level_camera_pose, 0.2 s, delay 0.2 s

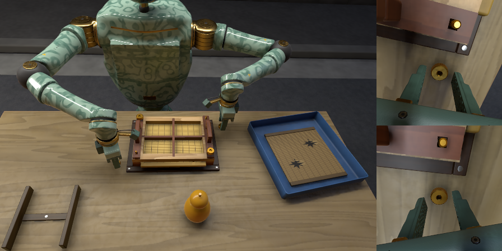R -220 767 484, 1 100 0, 38 0 -93, 40. L 182 769 678, -1 100 0, -4 0 100, 40. Base. Camera 800, 4 76 65, 100 -5 0
R445692371501600500538500407040 L546692419499600500496500600040 B500500500

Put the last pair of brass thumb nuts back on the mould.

R445696371501600500538499407040 L546696419499600500496500600040
